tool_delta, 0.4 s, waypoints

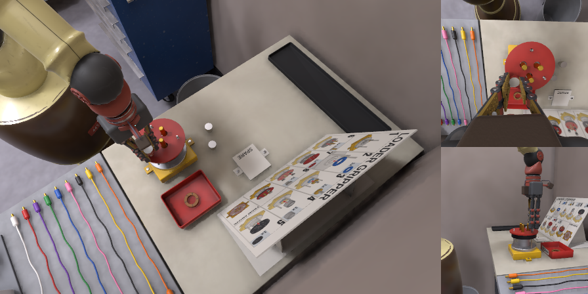R -219 626 284, 0 100 0, 77 0 64, 22. Base. Camera 784, -5 91 41, 100 5 0

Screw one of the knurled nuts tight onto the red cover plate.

R501499507500500573478 B500500500
